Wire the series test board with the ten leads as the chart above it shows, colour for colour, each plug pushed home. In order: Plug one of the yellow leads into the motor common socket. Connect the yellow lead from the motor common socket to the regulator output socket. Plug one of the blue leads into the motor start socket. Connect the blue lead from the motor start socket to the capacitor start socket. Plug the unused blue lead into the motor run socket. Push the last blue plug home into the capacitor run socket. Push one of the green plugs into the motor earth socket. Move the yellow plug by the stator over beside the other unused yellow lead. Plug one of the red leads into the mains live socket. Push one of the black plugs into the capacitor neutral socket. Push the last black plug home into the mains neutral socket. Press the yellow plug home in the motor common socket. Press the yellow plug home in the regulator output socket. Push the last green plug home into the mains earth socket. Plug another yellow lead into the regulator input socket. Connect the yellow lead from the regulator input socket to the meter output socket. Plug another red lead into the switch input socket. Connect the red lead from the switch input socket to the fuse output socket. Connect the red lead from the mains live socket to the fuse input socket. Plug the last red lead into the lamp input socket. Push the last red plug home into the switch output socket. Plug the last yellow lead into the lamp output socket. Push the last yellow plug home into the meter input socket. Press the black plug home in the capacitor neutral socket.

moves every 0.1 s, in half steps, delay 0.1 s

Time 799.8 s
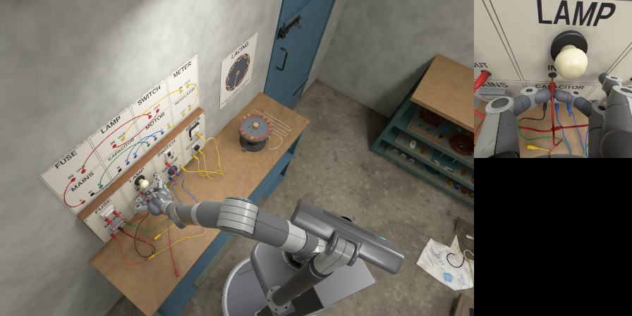C558 R423825396430550552560500580005t500484659i530593677m500512661r470593677e519710329

R496498506504500505500
R498498501510500513500
R500498500517500521500i500501500m500486492r500501500
R498496501518500525500
R498496501518498525500t500511494m500484491
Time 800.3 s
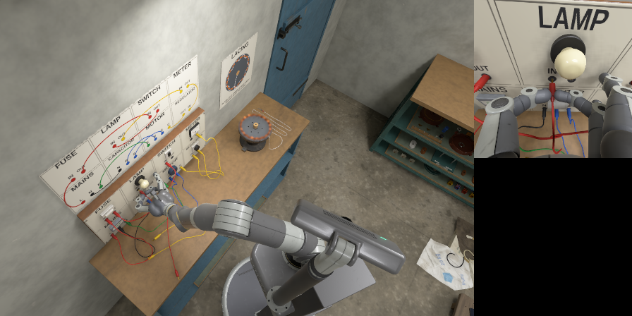C558 R422825397426537556560500580005t500484659i530594677m500512661r470594676e516714328

R500496500518498525500t500512493m500481489e466546483
R498498501518500525500t500514492m500479487
R498498501518500525500t500515491m500477485
R498498501516500519500t500517490m500475483
R499498503508500510500t500517489m500473482
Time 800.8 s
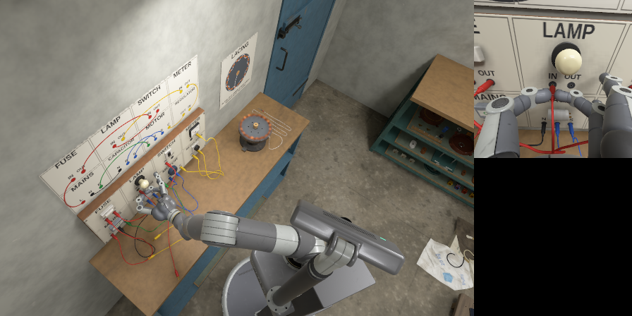C558 R422823396420511559559500581005t500485659i530594677m500513661r470594676e507726325

hold
hold
R499500503
hold
hold
